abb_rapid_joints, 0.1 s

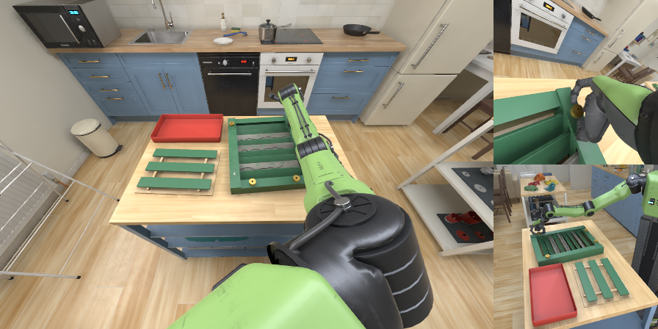R joints 43 42 52 -79 53, 552 -626 51, 0 0 -100, 20 -98 0, 9, tips 3 30 106, 31 64 108, 6 44 73, -10 41 65. Torso joints 686. Base. Head -35 52. Camera 112 -44 585, 51 -35 -79, -57 -82 0
MoveAbsJ [43.3,41.5,51.9,-79.4,53.2], vmax, fine, tool0;
g_MoveTo 9.4;
Set_thumb [3.3,29.8,106.1];
Set_index [31.1,64.3,107.9];
Set_middle [6.2,44.2,72.9];
Set_ring [-10.0,41.4,64.5];
Set_torso [686.4];
Set_base [0.0,0.0,0.0];
Set_head [-34.9,51.9];

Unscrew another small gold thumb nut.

MoveAbsJ [43.3,41.5,51.9,-79.3,53.2], vmax, fine, tool0;
g_MoveTo 15.5;
Set_thumb [15.3,25.8,106.1];
Set_index [20.1,69.3,107.9];
Set_middle [6.2,44.2,73.0];
Set_ring [-10.0,41.4,64.6];
Set_head [-34.8,51.9];
